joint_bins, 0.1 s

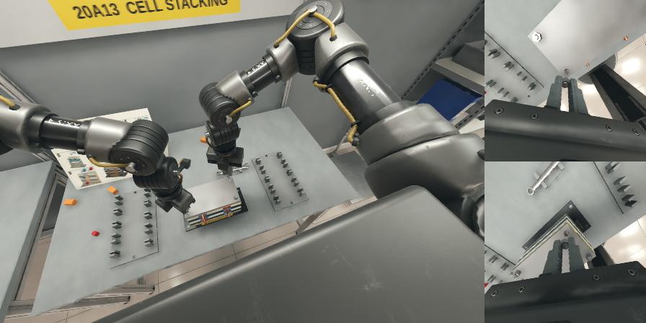R joints 102 10 -120 109 -60 2 -143, 460 -98 1062, 0 0 -100, -50 -86 1, 12. L joints 97 8 -112 122 -68 -5 149, 383 77 1062, 0 0 -100, -80 -60 0, 12. Torso joints 915. Base. Camera 120 -24 1601, 55 -21 -81, -35 -94 0

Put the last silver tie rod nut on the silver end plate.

128 127 128 127 128 128 128 0 128 129 128 128 128 128 127 0 128 128 128 128
